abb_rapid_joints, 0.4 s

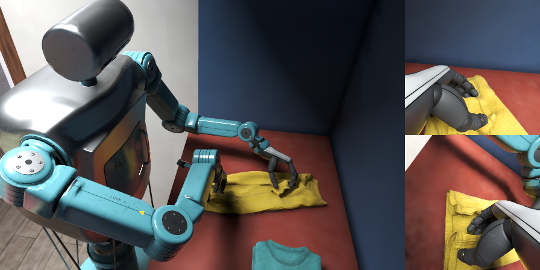R joints 73 -3 -97 89 -126 62 -155, 347 144 32, -6 -21 -98, 30 93 -21, 35, tips 15 22 124, 21 72 125, 4 72 125. L joints 15 26 -3 91 53 -43 32, 569 260 40, 29 -71 -64, -93 -37 0, 36, tips 15 -21 124, 21 -72 125, 4 -72 125. Torso joints 294. Base. Camera 531 -565 886, -23 74 -63, 95 31 1
T_ROB_R: MoveAbsJ [72.6,-3.2,-96.5,88.8,-125.7,62.5,-154.6], vmax, fine, tool0;
T_ROB_R: g_MoveTo 35.4;
T_ROB_R: Set_thumb [15.0,21.6,124.3];
T_ROB_R: Set_index [21.2,71.9,125.0];
T_ROB_R: Set_middle [4.1,72.1,125.4];
T_ROB_L: MoveAbsJ [15.3,25.6,-2.8,90.6,52.6,-42.5,32.0], vmax, fine, tool0;
T_ROB_L: g_MoveTo 36.1;
T_ROB_L: Set_thumb [15.0,-21.3,124.4];
T_ROB_L: Set_index [21.5,-72.5,125.5];
T_ROB_L: Set_middle [4.0,-72.3,125.4];
Set_torso [293.9];
Set_base [0.0,0.0,0.0];

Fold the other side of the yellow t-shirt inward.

T_ROB_R: MoveAbsJ [73.0,-0.6,-93.5,94.3,-127.7,63.9,-151.7], vmax, fine, tool0;
T_ROB_R: g_MoveTo 41.1;
T_ROB_R: Set_thumb [15.0,18.6,124.3];
T_ROB_R: Set_index [21.2,74.9,125.0];
T_ROB_R: Set_middle [4.1,75.1,125.4];
T_ROB_L: MoveAbsJ [17.0,30.2,-2.8,97.4,47.0,-52.0,37.3], vmax, fine, tool0;
T_ROB_L: g_MoveTo 42.2;
T_ROB_L: Set_thumb [15.0,-18.8,124.4];
T_ROB_L: Set_index [21.5,-75.1,125.5];
T_ROB_L: Set_middle [4.0,-74.9,125.5];
Set_base [-0.1,0.0,0.0];
